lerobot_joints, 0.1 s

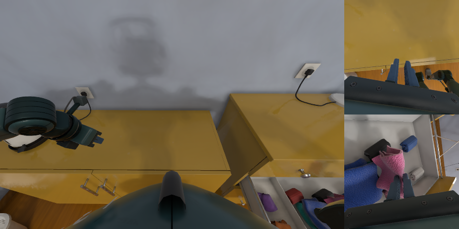R joints 37 74 -120 49 20 -16 76, 181 -817 151, 10 -68 -73, -8 -74 67, 9. L joints 78 80 -77 143 70 -82 44, 354 272 449, 38 -1 -93, -31 -94 -12, 15. Torso joints 428. Base. Head 0 43. Camera 112 0 799, 73 0 -68, 0 -100 0
{"right_j1.pos": 37.4, "right_j2.pos": 74.3, "right_j3.pos": -120.2, "right_j4.pos": 49.2, "right_j5.pos": 19.8, "right_j6.pos": -16.1, "right_j7.pos": 76.1, "right_grip.pos": 8, "left_j1.pos": 78.0, "left_j2.pos": 80.1, "left_j3.pos": -77.1, "left_j4.pos": 143.3, "left_j5.pos": 70.0, "left_j6.pos": -82.0, "left_j7.pos": 44.2, "left_grip.pos": 13, "t1.pos": 428.5, "forward.pos": 0.0, "left.pos": 0.0, "turn_left.pos": 0.0, "pan.pos": -0.1, "tilt.pos": 43.1}

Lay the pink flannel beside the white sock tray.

{"right_j1.pos": 34.8, "right_j2.pos": 73.2, "right_j3.pos": -118.0, "right_j4.pos": 49.0, "right_j5.pos": 16.6, "right_j6.pos": -17.1, "right_j7.pos": 79.8, "right_grip.pos": 5, "left_j1.pos": 78.0, "left_j2.pos": 80.1, "left_j3.pos": -77.1, "left_j4.pos": 143.3, "left_j5.pos": 69.9, "left_j6.pos": -82.0, "left_j7.pos": 44.2, "left_grip.pos": 13, "t1.pos": 428.5, "forward.pos": 0.1, "left.pos": 0.0, "turn_left.pos": 0.0, "pan.pos": 0.0, "tilt.pos": 43.1}
